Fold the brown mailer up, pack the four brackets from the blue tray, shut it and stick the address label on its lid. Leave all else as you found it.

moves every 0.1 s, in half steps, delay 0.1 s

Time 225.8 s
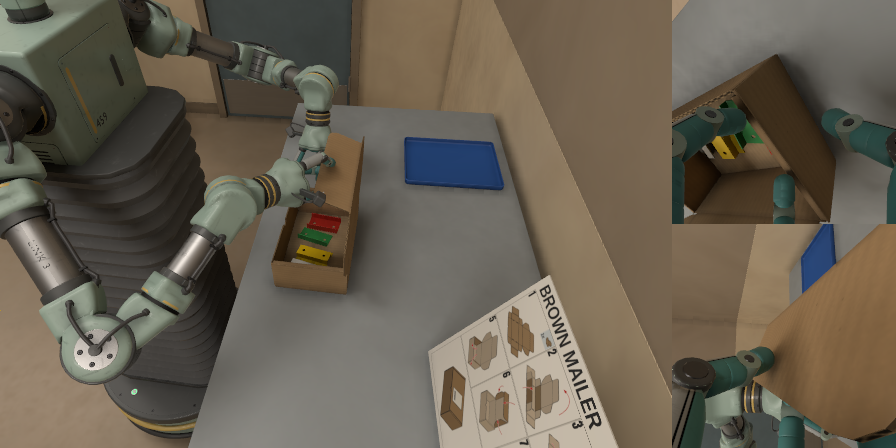C545 R494633421565526571459591505020t500478646i515506646m491513645e415638325 L487674460496593464511536593063t500540647i535480647m465480647e446632535

Rt500493501m487501502 Lm495502501
Rt500502501m493499501
hold
hold
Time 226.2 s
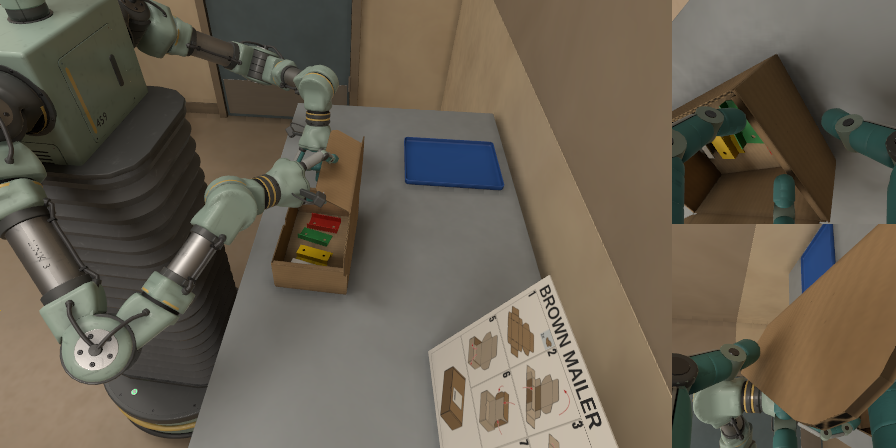C545 R494633421565526571458591505036t500473647i523513646m478514647e415638325 L487674460496593464511536593064t500540647i535480647m465480647e446632535

Rm499500500
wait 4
R502500501
Lm495502500
hold
hold
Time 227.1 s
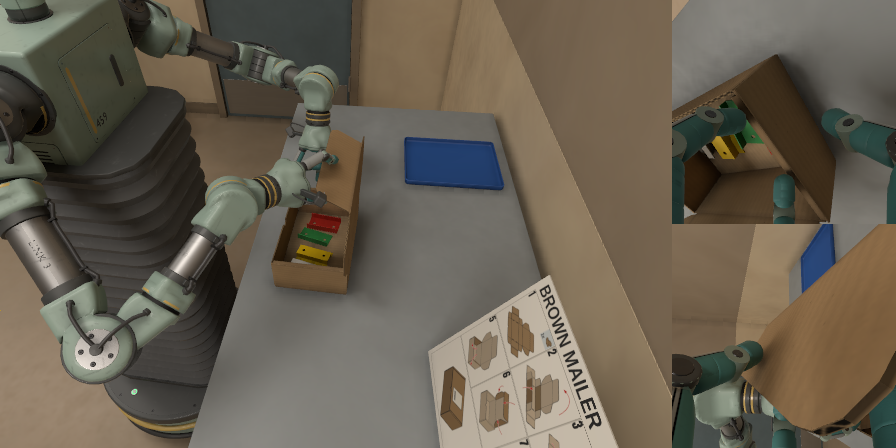C545 R495633421565526571458591505037t500474647i523513647m477514647e416638325 L487674460496593464511536593064t500540647i534480647m465480646e446632535

Li501504500
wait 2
R470476503500500507500 L497510500t500491500i493505501m505504501
R444456501502500514500 L495502504t500488500i490506501m509505501
R422444475503500517500 L491474513t500489500m510505501
